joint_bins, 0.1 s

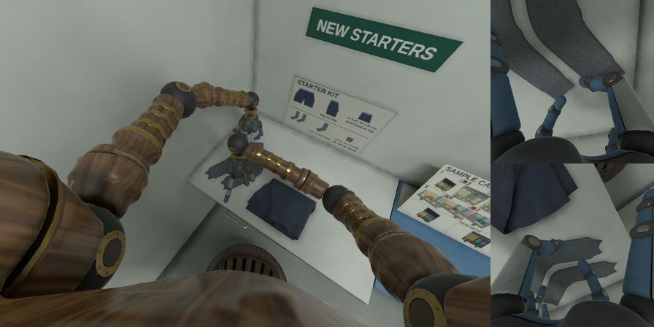R joints 14 39 -80 97 40 -102 0, 517 113 910, -1 -1 -100, 29 96 -1, 43, tips 0 -31 179, 143 0 160, 0 31 179, -146 0 157. L joints 12 78 -123 50 103 -57 -48, 822 111 871, 0 -1 -100, -9 100 -1, 44, tips 0 31 179, 146 0 158, 0 -32 179, -146 0 158. Torso joints 506. Base. Head 10 58. Camera 107 13 1736, 52 9 -85, 18 -98 0

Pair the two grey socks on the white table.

123 128 133 123 128 130 134 56 128 128 128 128 128 128 128 128 128 128 128 128 129 128 128 128 128 128 124 57 128 128 128 128 128 128 128 128 128 128 128 128 128 128 128 128 128 128
